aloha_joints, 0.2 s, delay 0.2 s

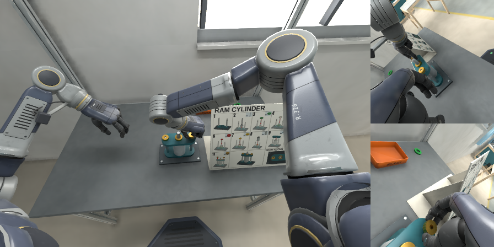R joints 0 107 -120 87 92 -95 151, 457 -62 154, 0 0 -100, 35 -94 0, 20, tips 16 29 124, 23 64 126, 5 64 125, -9 40 62, -21 39 56. L joints 54 70 -63 84 102 -102 -68, 448 230 215, 0 0 -100, 17 99 0, 40, tips 15 -20 124, 23 -74 126, 6 -74 125, -10 -40 66, -21 -39 60. Torso joints 590. Base. Head -5 50. Camera 111 -4 647, 64 -6 -77, -9 -100 0
[0.950, 1.218, -1.094, 1.472, 1.787, -1.789, -1.189, 0.41, 0.015, -0.020, 0.124, 0.023, -0.074, 0.126, 0.006, -0.074, 0.125, -0.010, -0.040, 0.066, -0.021, -0.039, 0.060, -0.009, 1.862, -2.087, 1.521, 1.598, -1.651, 2.643, 0.21, 0.016, 0.029, 0.124, 0.023, 0.064, 0.126, 0.005, 0.064, 0.125, -0.009, 0.040, 0.062, -0.021, 0.039, 0.056, 0.590, 0.000, 0.000, 0.000, -0.086, 0.872]

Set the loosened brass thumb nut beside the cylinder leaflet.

[0.950, 1.218, -1.094, 1.471, 1.786, -1.788, -1.189, 0.41, 0.015, -0.020, 0.124, 0.023, -0.074, 0.126, 0.006, -0.074, 0.126, -0.010, -0.040, 0.067, -0.021, -0.039, 0.059, 0.292, 1.892, -2.013, 1.921, 1.097, -1.281, 2.047, 0.05, 0.017, 0.049, 0.118, 0.022, 0.054, 0.123, 0.005, 0.054, 0.121, -0.010, 0.041, 0.057, -0.021, 0.039, 0.052, 0.590, 0.000, 0.000, 0.000, -0.085, 0.871]
